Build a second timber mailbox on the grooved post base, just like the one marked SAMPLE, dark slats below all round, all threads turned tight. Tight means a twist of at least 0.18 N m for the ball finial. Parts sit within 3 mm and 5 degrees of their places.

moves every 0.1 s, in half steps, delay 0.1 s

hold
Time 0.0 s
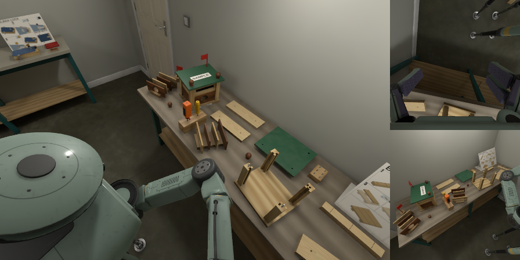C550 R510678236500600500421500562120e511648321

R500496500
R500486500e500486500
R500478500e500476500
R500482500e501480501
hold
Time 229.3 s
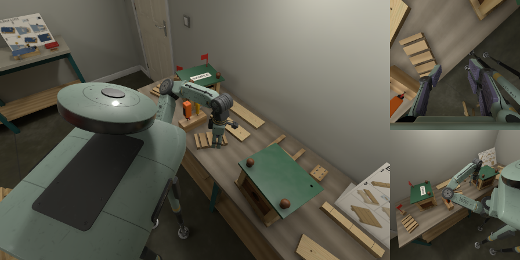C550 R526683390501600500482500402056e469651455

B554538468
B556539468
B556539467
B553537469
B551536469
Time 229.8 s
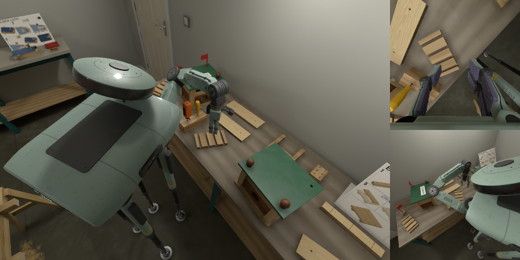C550 R526683414501600500470500405056e477651486

B546533473
B542530475
B535526479
B530522482
B522516486
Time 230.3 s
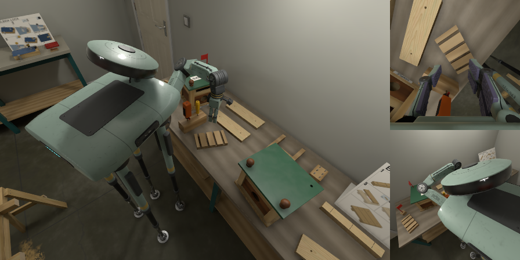C550 R528683432501600500461500408056e485651507

B515511491
B507505496
hold
hold
hold
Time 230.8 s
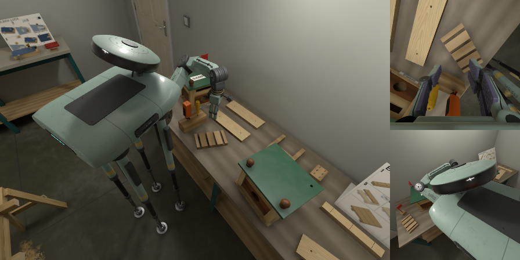C550 R529683436501600500459500409056e487651510

hold
R491494522500488500474
R482486548500472500500
R474480574499458499500e420500532
R469478590500450500500e403498531
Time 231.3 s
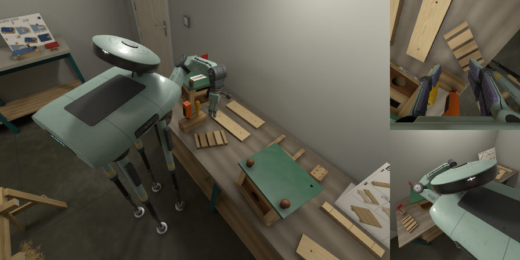C550 R526681443501600500472500404056e477652515

R466476598500446500500e396502527
R465476599500444500500e384486514
R463478598501444501500e376472499
R463478598501444501500e388480493
R465476599501444501500e405494493
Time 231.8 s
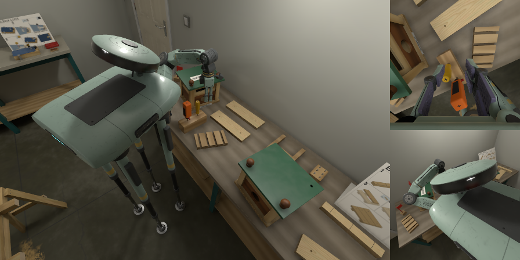C550 R516674470502600500524499403035e445649518

R466476598503444500500e422498491
R466480598503444500500e428498488
R466484598501444499500e434498485
R466490601500444500500e438494481
R465498605501442501500e434474466
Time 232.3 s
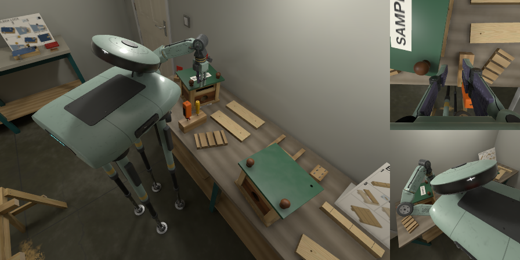C550 R507669497502600500570499429030e426649515

R465504602503442500500e442472464
R466508598503444500500e458488476
R465514599503444500500e469498485
R466518601503444500500e476500489
R468518600503444500500e485500493
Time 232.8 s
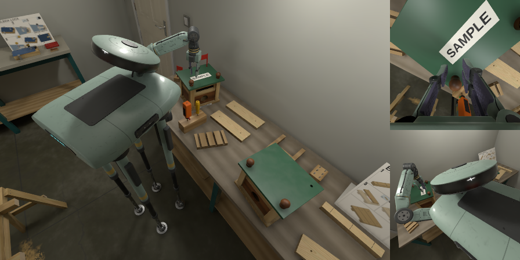C550 R497671525501600501597499475030e414646508

R466520601503444500500e493500496
R468520600503444500500e499500499
R468518597503444500500e506500503
R468518600503444500500e513502507
R468522600501444501500e519504512
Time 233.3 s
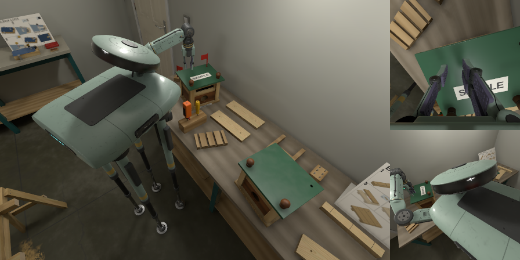C550 R487676552500600502596500530030e414646509

R469528595501446501500e522508515
R470534597503446500500e525514518
R472542593503450500500e528520521
R472548590504450502500e530524523
R474552588503450503500e538528525
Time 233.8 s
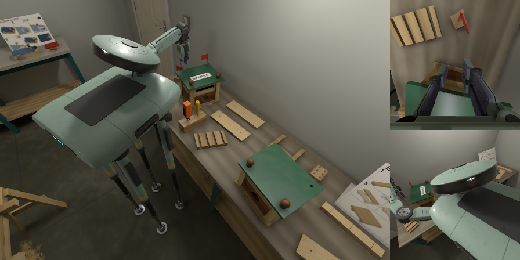C550 R478685578498600501569501572030e422650514

R475552584501452501500e545528527
R483544566503464500500
R490534542503478500500
R497518520504490502500
hold
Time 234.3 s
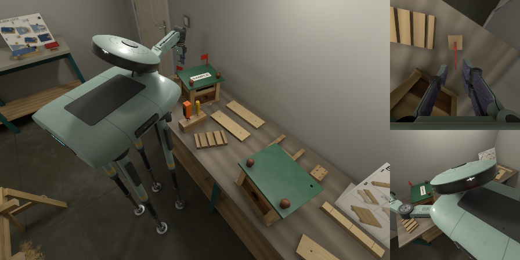C550 R472697596497600500541501591030e430656519

hold
R503500500500500500500
hold
hold
hold
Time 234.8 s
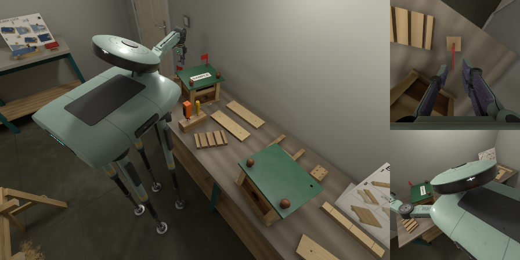C550 R472697596497600501540500592030e430656519

hold
R494520500
R489542500
R489554500
R494560500e479522501
R497556500
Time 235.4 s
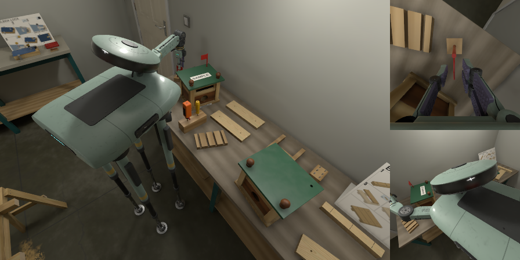C550 R470706596497600501540500592030e425661519

R500544500
R500526500
hold
hold
R500500500500500500470
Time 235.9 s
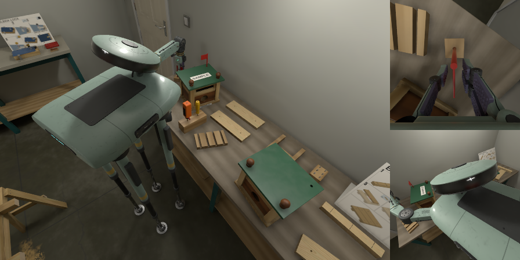C550 R470714596497600501540500592030e423664519

R500500500
hold
hold
hold
hold
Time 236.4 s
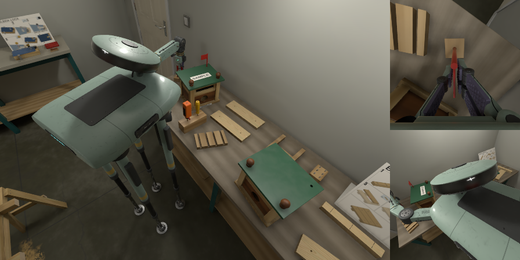C550 R470714596497600501540500592002e423664519

R500496500
R500474500
R501446499
R505422487e510460490
R511408473501502501500e507448485
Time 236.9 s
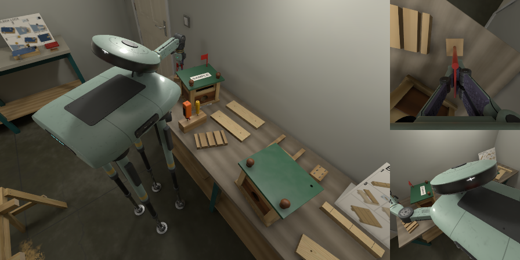C550 R470704595497600501540500592001e425659518

R515408455501504501500e496450482
R521412441499506501500e491452476
R523416434497506500500e491454476
R524418433497506500500e494458476
R526420434499506499500e496458476
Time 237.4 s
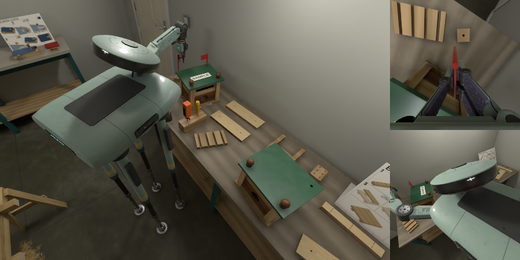C550 R476679579496600502545500589001e423646512

R527420433499506499500e501458477
R530420430499506501500e506458478
R534426429499506501500e512460478
R543448421497508500500e505468479
R549472412497508500500e496482484
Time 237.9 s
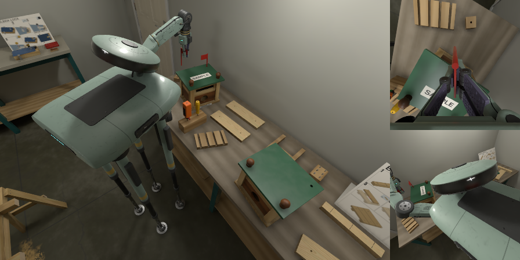C550 R485660559496600503550500586001e423635505

R551488408499508499500
R552498404499510499500
R554500405497510500500
R552500407497508500500
R552502404499508499500e517502506
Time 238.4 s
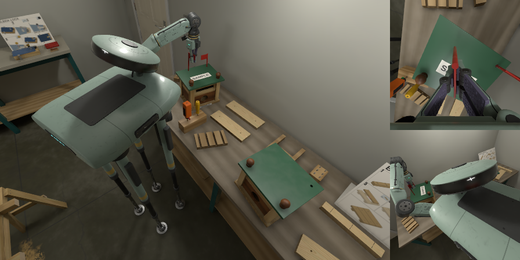C550 R499658533496600503557500582001e423632504

R551502405499510499500e521504510
R547500404497510500500e525500509
R542500399497508500500e528498509
R533502395499508499500e524500508
R523502396499510499500e522500506
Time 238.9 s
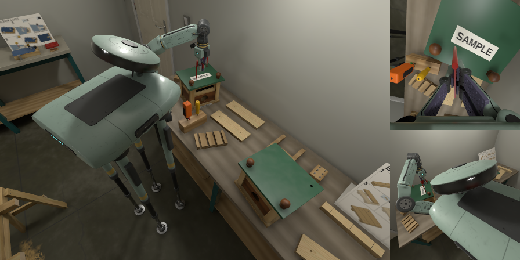C550 R511658506497600504564499577001e429632505

R514500393497510500500e524500505
R509500393497508500500e527500505
R510504389497510500500e535500508
R514506393497510500500e548500510
R520506396497508500500e565500510
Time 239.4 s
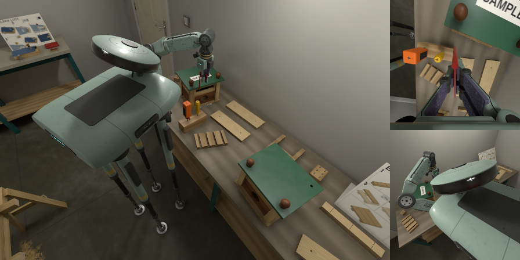C550 R514659476497600504571499570001e439631507

R527506395497508500500e582502508
R531508396497510500500e595504504
R535508395499510499500e608504497
R537508399499508499500e609504487
R538508398499510499500e615504476
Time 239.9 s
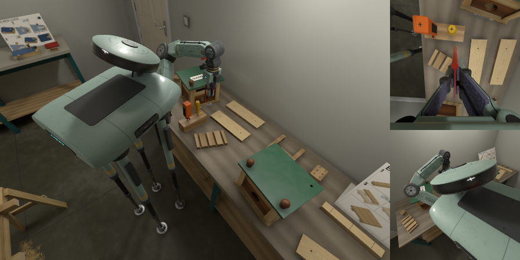C550 R523661448497600504577500564001e465631506

R537506399499510499500e611504466
R535506401497508500500e607506459
R529508423497506500500e582506464
R520510451499504499500e556512477
R509506475e533512488
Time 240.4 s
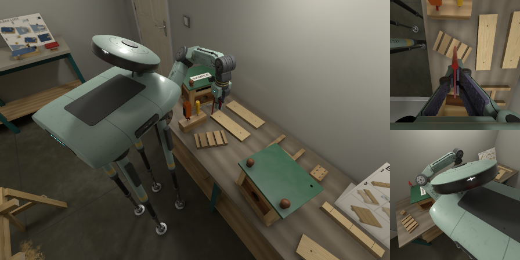C550 R531663425497600504581500559001e490633497

R504502493
hold
hold
B499499499
B498496494
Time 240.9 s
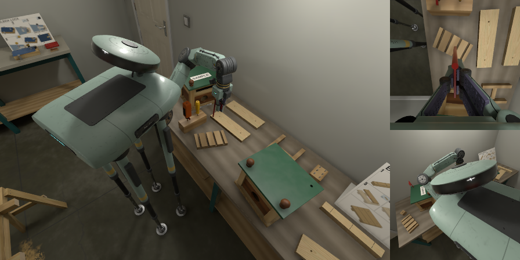C550 R531663424498600503581500559001e491633496

B495492484
B490486472
B486480460
B483475451
B480471441
